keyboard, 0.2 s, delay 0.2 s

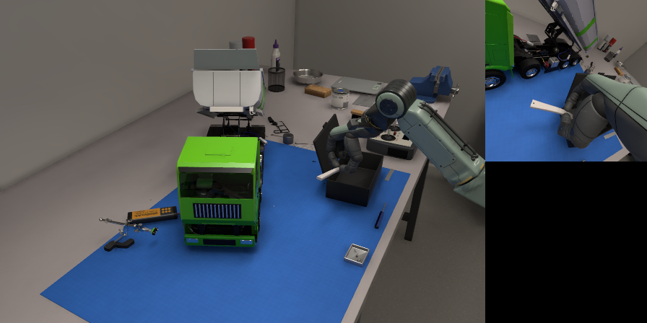R 243 589 978, -10 99 -10, -39 6 92, 0, tips 22 42 128, 25 66 131, 8 54 76, -14 51 68. Camera 720, -1 49 87, 100 2 0

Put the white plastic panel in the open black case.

> d23 f9 w31 k1 e3
